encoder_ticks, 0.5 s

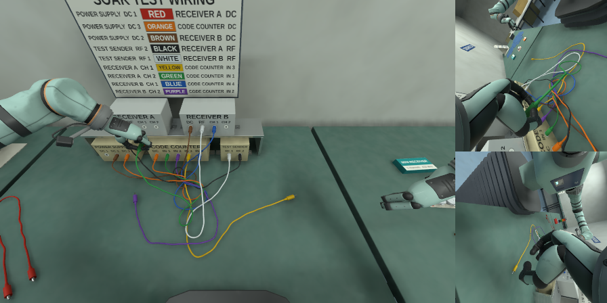R joints -11 82 28 119 155 -98 -62, 331 -353 199, 32 12 -94, -34 94 0, 8, tips 14 25 90, 15 54 91, 5 36 63. L joints 66 78 -52 99 -84 75 96, 501 250 186, 17 0 -99, 0 100 0, 1, tips 15 -28 90, 16 -47 92, 5 -38 53. Torso joints 230. Base. Head 0 39. Camera 150 -1 554, 68 0 -73, 0 -100 0
1927,2976,2366,3402,3809,929,1337,8,14,25,90,15,54,91,5,36,63,2794,2933,1461,3176,1095,2904,3137,1,15,-28,90,16,-47,92,5,-38,53,230,0,0,2048,2048,2492

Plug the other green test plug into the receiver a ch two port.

1926,2975,2369,3403,3809,929,1338,8,14,24,91,15,54,91,5,36,63,2837,2815,1417,2979,1070,2942,3031,0,18,-48,77,20,-28,77,5,-37,53,230,0,0,2048,2048,2492
